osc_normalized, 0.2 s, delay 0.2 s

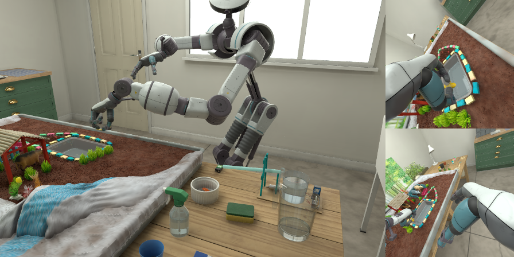R 627 -64 1108, 40 65 -64, 77 -62 -16, 119, tips 21 -14 152, 30 130 154, 6 130 155. L 914 247 900, 26 23 -94, -74 68 -3, 7, tips 24 -37 133, 27 -75 135, 9 -55 84. Camera 936 1583 1381, -33 -88 -35, -94 35 0

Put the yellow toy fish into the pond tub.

[0.000, 0.001, 0.000, 0.000, 0.000, 0.000, -1.00, 0.000, 0.000, 0.000, 0.000, 0.000, 0.000, 0.000, 0.000, 0.000, 0.282, -0.056, -0.022, 0.101, -0.086, -0.047, 1.00, 0.000, 0.000, 0.000, 0.000, 0.000, 0.000, 0.000, 0.000, 0.000]
